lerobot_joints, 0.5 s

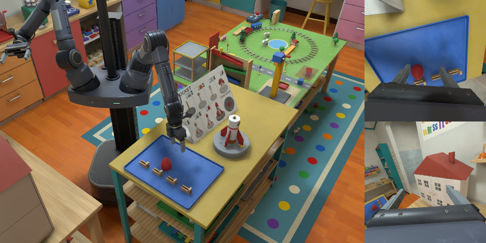R joints 16 -28 -77 125 55 84 51, 186 -436 430, 98 18 -7, 17 -98 -10, 110. L joints 6 40 -29 98 -4 28 104, 466 422 131, 11 10 -99, 78 60 15, 76. Torso joints 578. Base. Camera 1674 497 1328, -76 -3 -65, -5 100 0
{"right_j1.pos": 16.5, "right_j2.pos": -27.6, "right_j3.pos": -77.3, "right_j4.pos": 124.9, "right_j5.pos": 54.6, "right_j6.pos": 84.2, "right_j7.pos": 51.2, "right_grip.pos": 100, "left_j1.pos": 6.3, "left_j2.pos": 40.2, "left_j3.pos": -28.7, "left_j4.pos": 97.5, "left_j5.pos": -4.1, "left_j6.pos": 28.0, "left_j7.pos": 103.7, "left_grip.pos": 69, "t1.pos": 577.6, "forward.pos": 0.0, "left.pos": 0.0, "turn_left.pos": 0.0}

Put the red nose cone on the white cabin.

{"right_j1.pos": 16.5, "right_j2.pos": -27.6, "right_j3.pos": -77.2, "right_j4.pos": 124.9, "right_j5.pos": 54.6, "right_j6.pos": 84.2, "right_j7.pos": 51.3, "right_grip.pos": 100, "left_j1.pos": 3.0, "left_j2.pos": 49.7, "left_j3.pos": -27.7, "left_j4.pos": 88.0, "left_j5.pos": 3.4, "left_j6.pos": 38.9, "left_j7.pos": 116.1, "left_grip.pos": 69, "t1.pos": 577.3, "forward.pos": 0.0, "left.pos": -0.1, "turn_left.pos": 0.0}
